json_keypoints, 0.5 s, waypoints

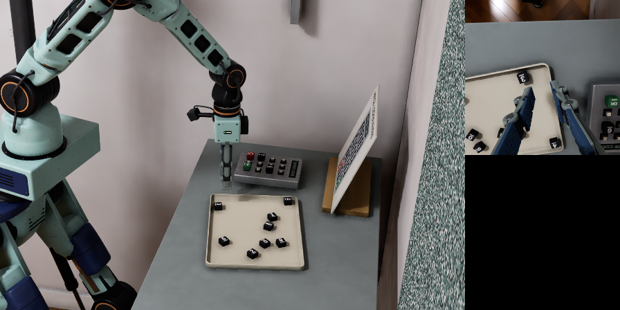R 415 238 74, 1 1 -100, -48 88 1, 30. Base. Camera 1106 -1253 1067, -36 79 -49, 90 43 3
{"arm": {"points": [414.4, 236.6, 193.7, 427.3, 215.9, 73.5, 403.4, 259.8, 73.8]}, "base": [0.0, 0.0, 0.000]}

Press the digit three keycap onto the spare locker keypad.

{"arm": {"points": [414.1, 199.2, 172.3, 427.4, 177.8, 52.4, 402.1, 220.9, 52.3]}, "base": [-0.2, -0.2, 0.000]}
